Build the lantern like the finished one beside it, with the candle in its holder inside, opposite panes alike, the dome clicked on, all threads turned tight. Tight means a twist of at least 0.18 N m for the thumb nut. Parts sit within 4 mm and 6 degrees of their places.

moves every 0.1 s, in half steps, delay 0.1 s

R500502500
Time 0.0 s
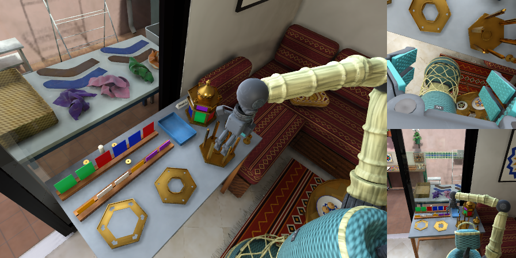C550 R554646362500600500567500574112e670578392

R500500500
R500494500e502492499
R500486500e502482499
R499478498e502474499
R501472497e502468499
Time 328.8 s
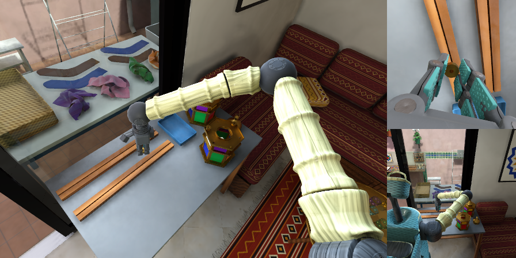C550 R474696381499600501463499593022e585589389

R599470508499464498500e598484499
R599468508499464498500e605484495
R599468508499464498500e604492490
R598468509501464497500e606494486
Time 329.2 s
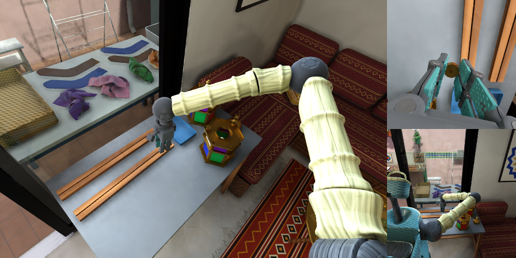C550 R496689383499600500439499579022e608586388

R599470508501464497500e608494481
R599470508499464498500e609496475
R599468508499464498500e608506471
R599468508499464498500e605510466
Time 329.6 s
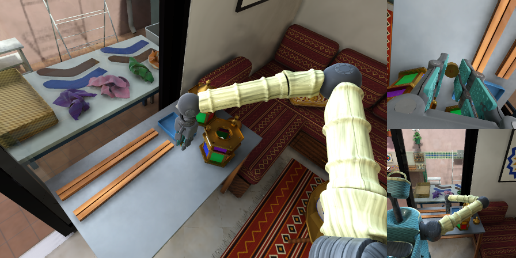C550 R518682385499600500420499560022e633586383

R598472509499464498500e604518461
R600478510501464497500
R600482510501464497500
R599486508499464498500
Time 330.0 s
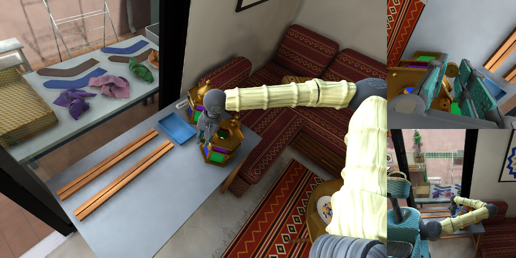C550 R540677387499600500406499535022e657591373

R595492509499466498500
R588498509499470498500
R575498508502474499500
R561500505502478499500
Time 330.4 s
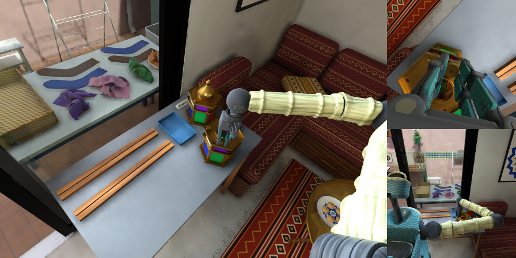C550 R560676389499600500401499513022e676599361

R545504503499482498500
R533510502499488498500
R519518504501494497500
R510522501500496500500
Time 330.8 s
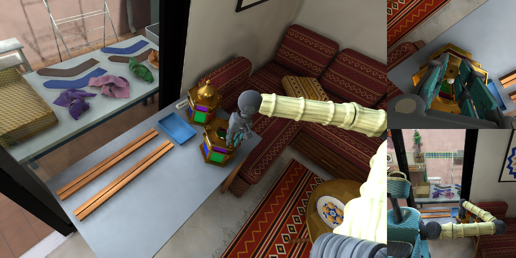C550 R568679389500600500400500503022e682603355

R503516498500498500500
hold
hold
hold
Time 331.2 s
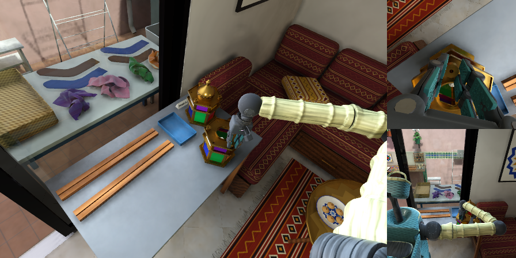C550 R568681389500600500400500502022e682604355

hold
hold
R497498499
hold
hold
R499498498
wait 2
R499502498
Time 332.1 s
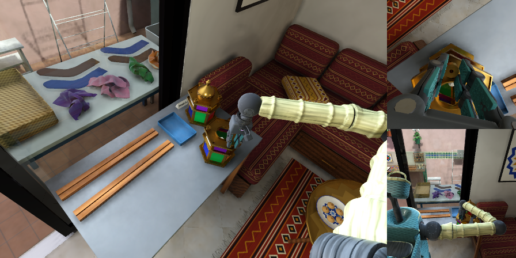C550 R568681389500600500400500502022e682604355

R501506497
R502508499
R502508499
R501506497
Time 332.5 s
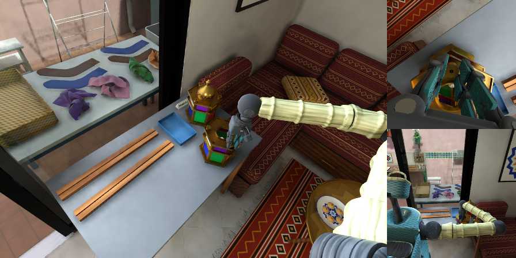C550 R568682389500600500400500502022e682604355

R499506498
R499508498
R499508498
R499498498
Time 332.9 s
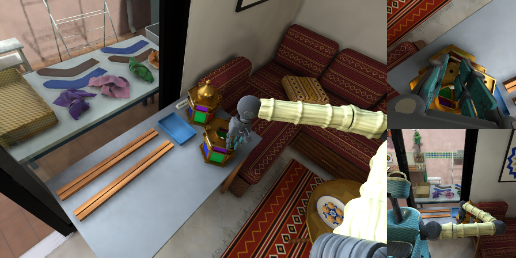C550 R568684389500600500400500502022e682604355

hold
hold
hold
hold
hold
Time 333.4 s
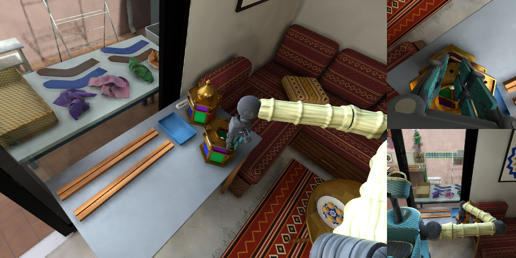C550 R568684389500600500400500502022e682604355

R499498498500542500500
R499498498500586500500
R499498498500600500500
R499498498500602500500
